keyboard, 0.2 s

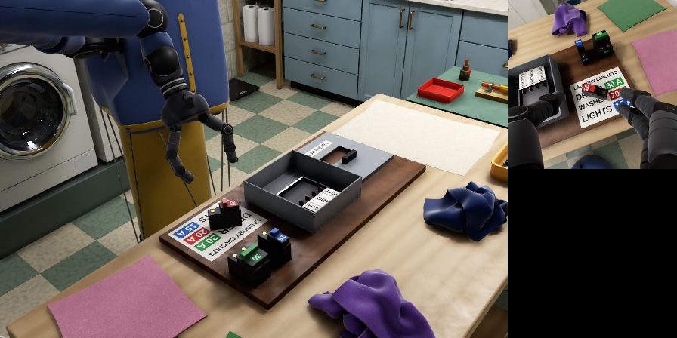R -136 643 1060, 37 80 -47, -89 17 -42, 89, tips 0 -57 177, 15 55 178, -15 55 178. Base. Camera 808, -3 53 85, 100 5 0

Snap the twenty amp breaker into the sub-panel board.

> d1 f1 s1 i1
